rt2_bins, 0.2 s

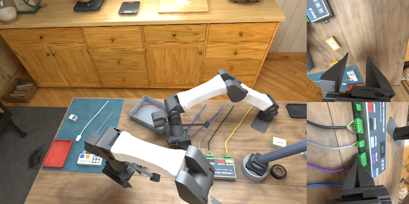R 251 92 32, -48 34 -81, -50 65 57, 0. L 325 363 149, 3 -3 -100, -9 100 -3, 53. Camera 65 488 880, 45 -47 -76, -78 -63 -8

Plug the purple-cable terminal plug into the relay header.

0 140 123 132 130 127 123 255 128 128 128 128 128 128 75
